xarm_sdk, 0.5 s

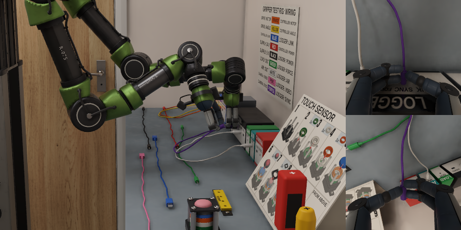R 579 -146 131, 44 13 -89, 15 97 21, 3, tips 0 -10 126, 12 9 130, -12 11 131. L 669 197 45, 1 0 -100, 3 100 0, 5, tips 0 12 128, 12 -9 130, -12 -11 131. Base. Camera 377 -1596 527, 4 97 -23, 100 -4 1
right.set_servo_cartesian([579.5, -146.4, 130.9, 166.7, 24.0, 165.6])
right.set_gripper_position(18)
right.move_thumb(0.0, -10.0, 125.7)
right.move_index(11.5, 8.9, 129.6)
right.move_middle(-11.5, 10.6, 130.8)
left.set_servo_cartesian([669.4, 196.6, 45.0, -180.0, 0.4, 178.1])
left.set_gripper_position(32)
left.move_thumb(0.0, 12.0, 128.2)
left.move_index(11.5, -9.1, 130.3)
left.move_middle(-11.5, -10.6, 131.0)
base.move(0.0, 0.0, 0.0)

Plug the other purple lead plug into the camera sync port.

right.set_servo_cartesian([606.8, -143.9, 112.0, 169.8, 5.5, 183.6])
right.set_gripper_position(0)
right.move_thumb(0.0, -1.5, 121.0)
right.move_index(11.5, 1.0, 125.2)
right.move_middle(-11.5, 0.4, 124.7)
left.set_servo_cartesian([624.3, 210.4, 80.8, -180.0, 1.4, 181.1])
left.set_gripper_position(104)
left.move_thumb(0.0, 16.1, 129.2)
left.move_index(11.5, -16.1, 130.4)
left.move_middle(-11.5, -16.6, 131.1)
base.move(-0.1, 0.0, 0.0)
